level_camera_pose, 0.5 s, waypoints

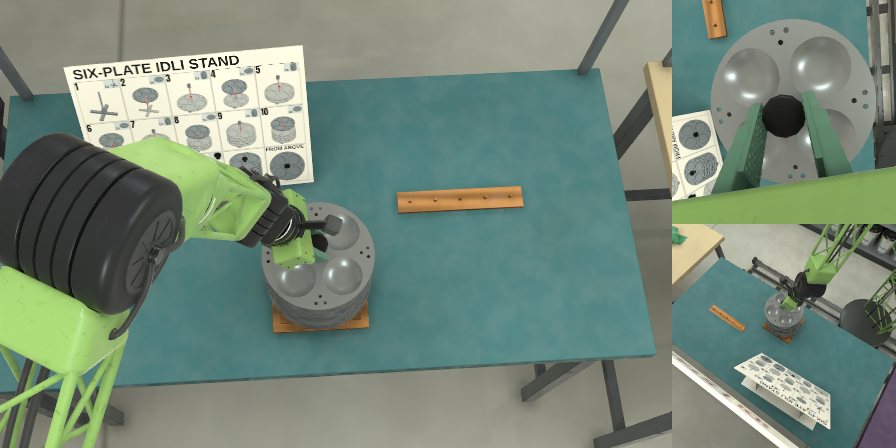R -14 1275 444, 42 90 7, 16 0 -99, 34. Base. Camera 1497, 1 93 36, 100 -1 0
R497819361542590507516500401034 B500500500

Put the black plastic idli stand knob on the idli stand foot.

R497822361542590507516500401024
